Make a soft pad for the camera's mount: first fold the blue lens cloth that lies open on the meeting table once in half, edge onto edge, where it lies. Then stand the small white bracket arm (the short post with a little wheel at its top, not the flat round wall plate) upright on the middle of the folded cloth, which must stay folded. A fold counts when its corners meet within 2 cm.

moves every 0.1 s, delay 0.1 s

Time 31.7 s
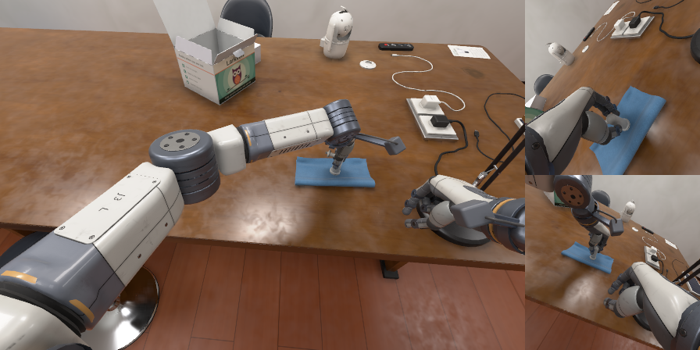C552 R567599303479597511513492599001t515535624i516558625m506544574r490540566l478539560e610530221 L547617353500600500453500412014t515469624i524440626m506442625r490457557l478458551e473563302

Lt500501500i500499500m500499500r500500501l500500501
Lt500503500i500497500m500497500
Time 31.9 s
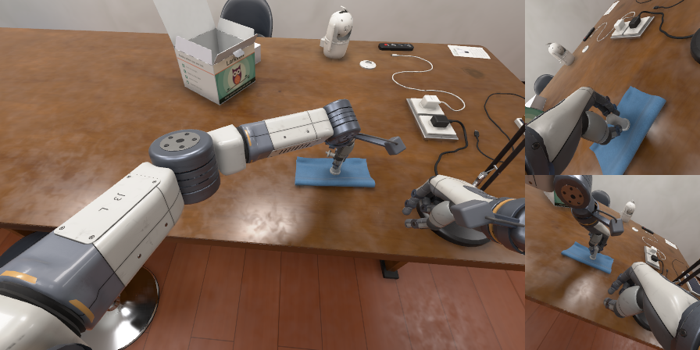C552 R567599303479597511513492599001t515535624i516558625m506544574r490540566l478539560e610530221 L547617353500600500453500412014t516469625i524439626m506441625r490457557l478458551e473563302

Lt500505500i499495500m500495500
Lt500512499i499486499m500485500r500502503l501502503
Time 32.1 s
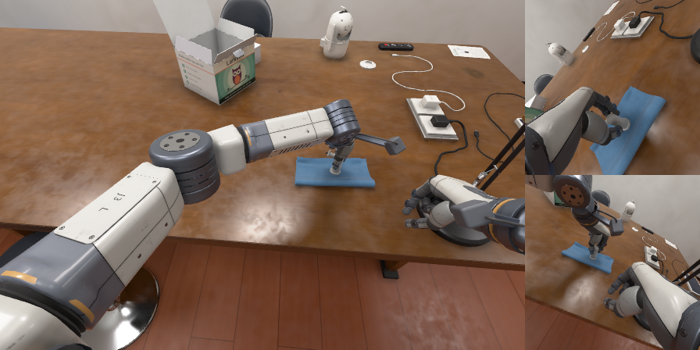C552 R567599303479597511513492599001t515535624i516558625m506544574r490540566l478539560e610530221 L547617353500600500453500412017t516471625i524438626m506440625r490457557l478458552e473563302

Lt500508500i500489500r500502504l500501503
Lm500492500r500501502l501502505
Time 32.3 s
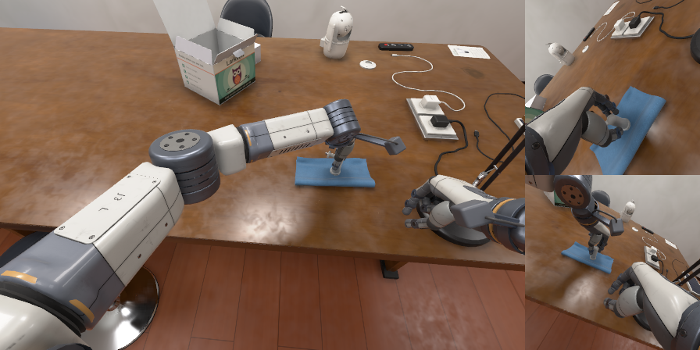C552 R567599303479597511513492599001t515535624i516558625m506544574r490540566l478539560e610530221 L547617353500600500452500412028t516476624i523432626m506434625r490458558l478459553e473563302

Li500499500r500500502
Lr500500502l501501503
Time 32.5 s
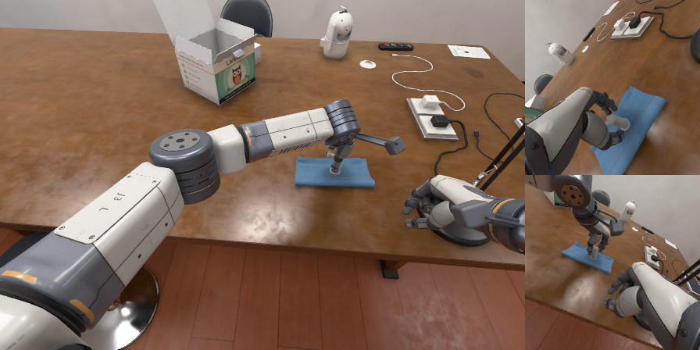C552 R567599303479597511513492599001t515535624i516558625m506544574r490540566l478539560e610530221 L547617353500600500452500412040t515481624i524425626m506426625r490459561l478460556e473563302

L499499500t500501500i500499500m501499500
L499494500i500499500r500500502l500500502
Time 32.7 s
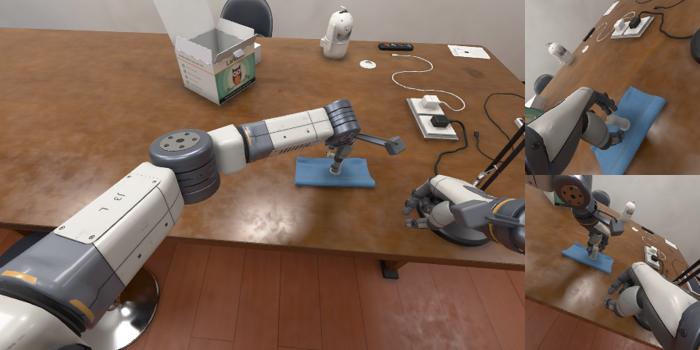C552 R567599303479597511513492599001t515535624i516558625m506544574r490540566l478539560e610530221 L547617353500600500452500412040t515481625i523426625m506426625r490459562l479461558e473563302

L500487500r500500502
L500475500
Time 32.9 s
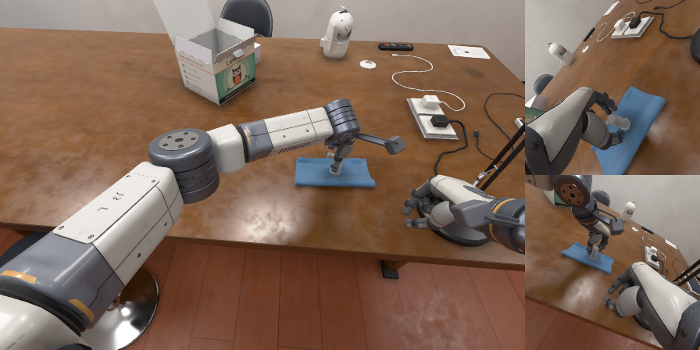C552 R567599303479597511513492599001t515535624i516558625m506544574r490540566l478539560e610530221 L546616353500600500452500412041t515481625i524425625m507425625r490459563l479461559e473563302

L499466499r500500502e496476506
L495463495e489474507
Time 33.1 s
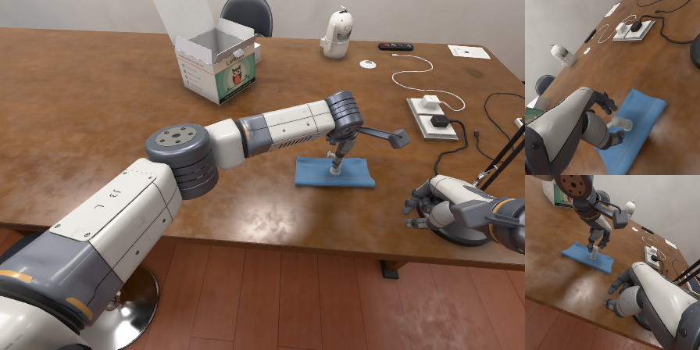C552 R567599303479597511513492599001t515535624i516558625m506544574r490540566l478539560e610530221 L547612353500600501453501412042t515481625i523425625m507425625r490459564l479461560e472561303

L490465488r500501501e482479507
L481472478e470487507
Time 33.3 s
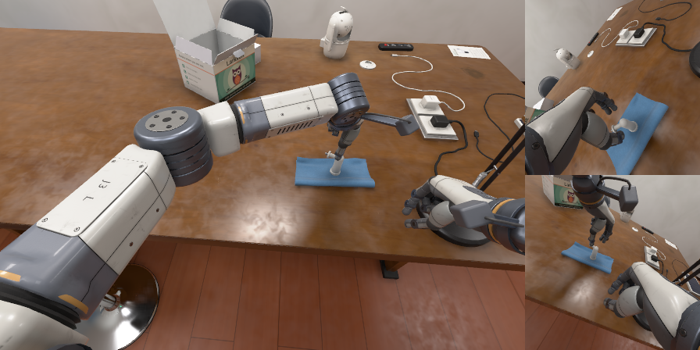C552 R567599303479597511513492599001t515535624i516558625m506544574r490540566l478539560e610530221 L546603352500600501452501412042t515481625i523425625m507425625r490459565l479461560e470555304

L473479469e465490507
L472486467
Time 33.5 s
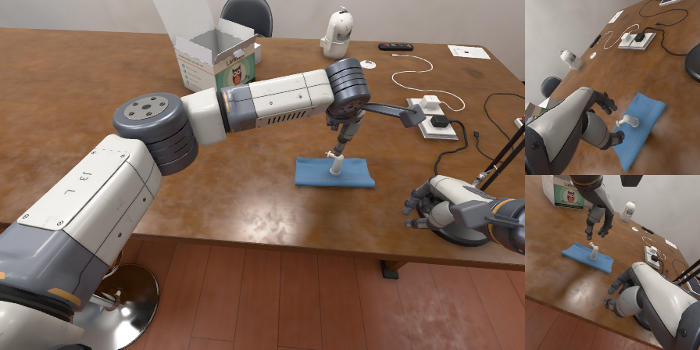C552 R567599303479597511513492599001t515535624i516558625m506544574r490540566l478539560e610530221 L542597348501600501453501412042t515481625i523425625m507425625r490460566l479461560e464552306

L476491472
L486496483
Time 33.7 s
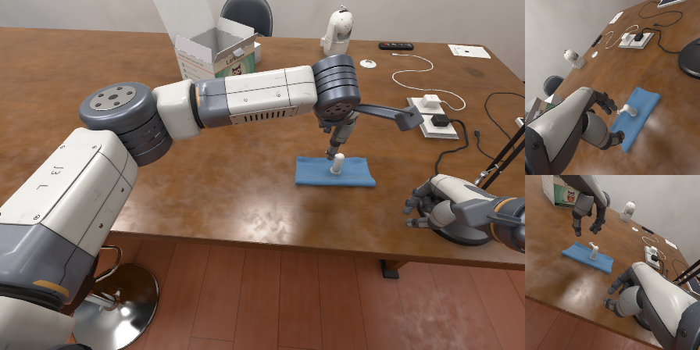C552 R567598303479597511513492599001t515535624i516558625m506544574r490540566l478539560e610530221 L536593340501600501453501412042t515481625i523425625m507425625r490460566l479461560e456550307

hold
hold
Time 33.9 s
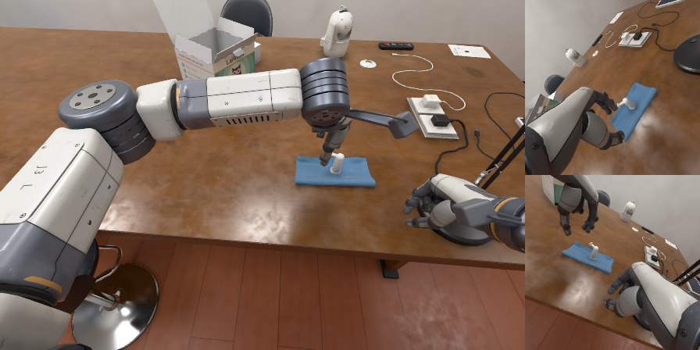C552 R567598303479597511513492599001t515535624i516558625m506544574r490540566l478539560e610529221 L533592336501600501453501412042t515481625i523425625m507425625r490460566l479461560e452549307

hold
Rt499495500i499505500
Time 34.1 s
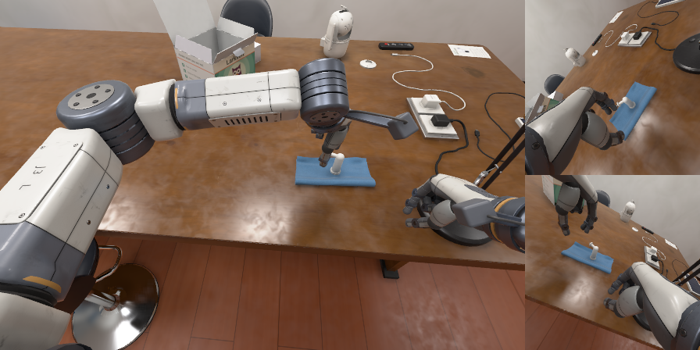C552 R567598303479597511513492599001t515535624i516558625m506544574r490540566l478539560e610529221 L532592336501600500453501412042t515481625i523425625m507425625r490460566l479461560e452549307

Rt500484500i499517500
Rt500485500
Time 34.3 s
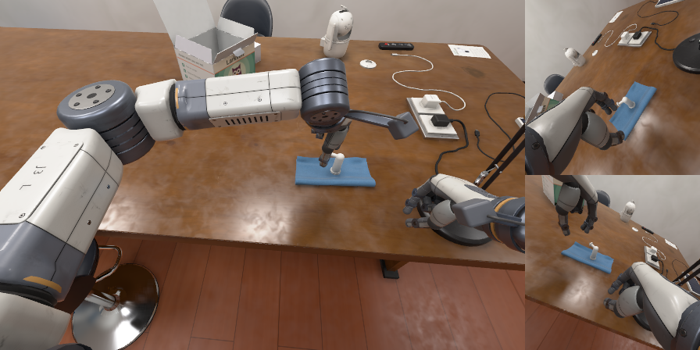C552 R567598303479597511513492599003t515534624i516559625m506544574r490540566l478539560e610529221 L533592336500600500453500412042t515481625i523425625m507425625r490460566l479461560e452549307

hold
Ri500503500
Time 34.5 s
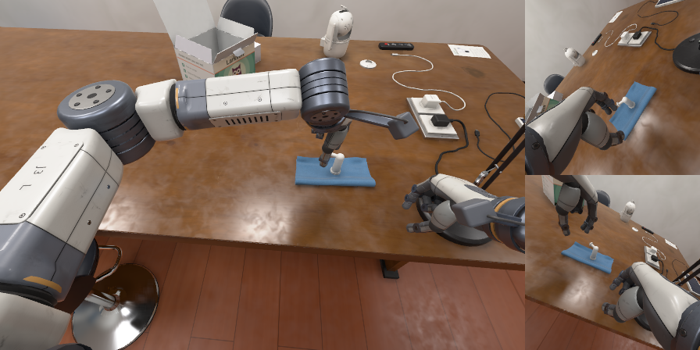C552 R567598303479597511513492599021t515522625i515572625m506544574r490540566l478539560e610529221 L533592336500600500453500412042t515481625i523425625m507425625r490460566l479461560e452549307

hold
hold
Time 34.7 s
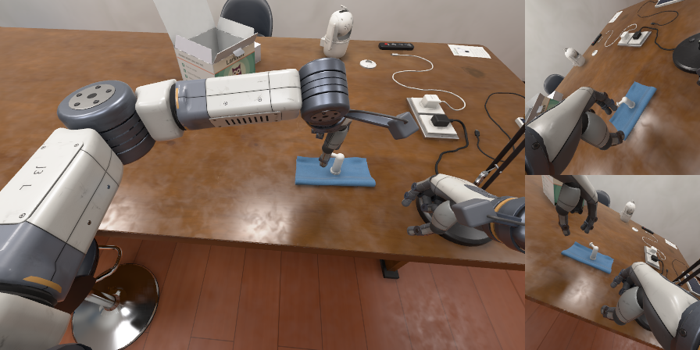C552 R567598303479597511513492599025t515519624i515575625m506544574r490540566l478539560e610530221 L533592336500600500453500412042t515481625i523425625m507425625r490460566l479461560e452549307

hold
hold
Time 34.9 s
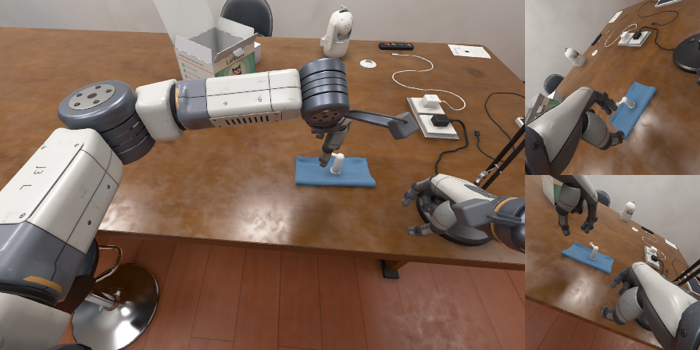C552 R567598303479597511513492599026t515519624i515575625m506544574r490540566l478539560e610530221 L533592336500600500453500412042t515481625i523425625m507425625r490460566l479461560e452549307

hold
hold
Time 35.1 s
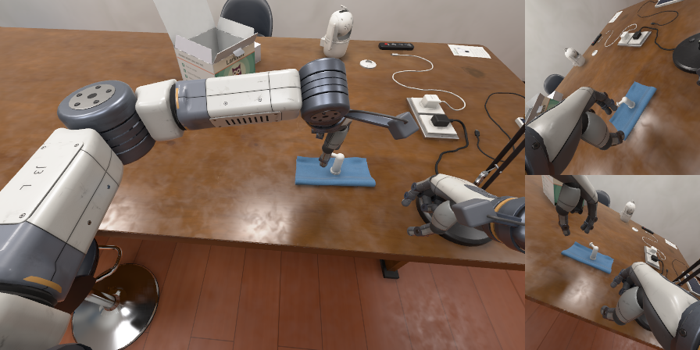C552 R567598303479597511513492599026t515519624i515575625m506544574r490540566l478539560e610530221 L533592336500600500453500412042t515481625i523425625m507425625r490460566l479461560e452549307

hold
hold
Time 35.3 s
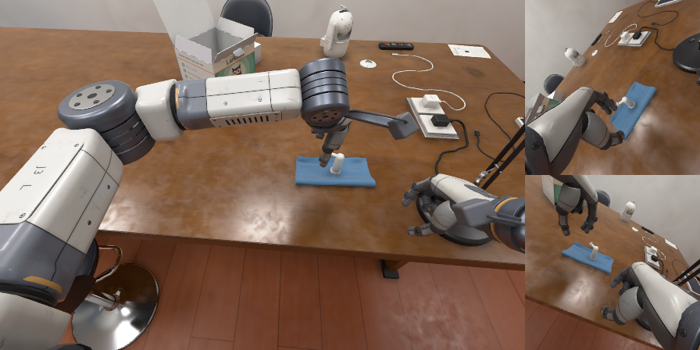C552 R567598303479597511513492599026t515519624i515575625m506544574r490540566l478539560e610530221 L533592336500600500453500412042t515481625i523425625m507425625r490460566l479461560e452549307

done
